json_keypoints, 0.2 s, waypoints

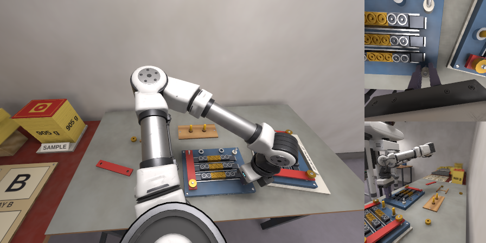R 416 -275 43, 7 1 -100, 18 -98 1, 18. Base. Camera 250 -12 552, 70 -11 -71, -15 -99 0
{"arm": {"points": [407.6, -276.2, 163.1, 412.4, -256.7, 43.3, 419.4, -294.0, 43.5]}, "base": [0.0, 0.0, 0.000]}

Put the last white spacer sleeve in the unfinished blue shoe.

{"arm": {"points": [407.9, -276.2, 154.1, 411.4, -252.4, 34.2, 420.2, -298.5, 34.5]}, "base": [-0.2, 0.3, 0.000]}
